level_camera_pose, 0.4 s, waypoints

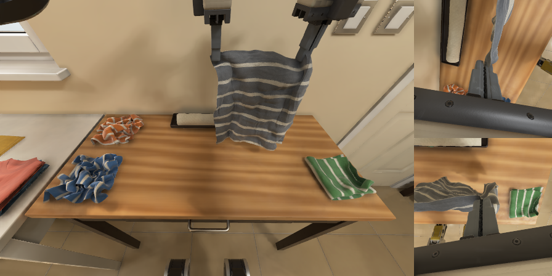R 236 113 393, 1 99 11, 97 -3 23, 2. L 21 112 394, 3 99 10, -1 10 -100, 2. Base. Head 0 46. Camera 1260, 0 72 70, 100 0 0
R559528348501599511597497523002 L505528349503599510499510400002 B500500500 E500500

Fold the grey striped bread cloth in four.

R563532354501599515597495523002 L510532354501599513498513401000
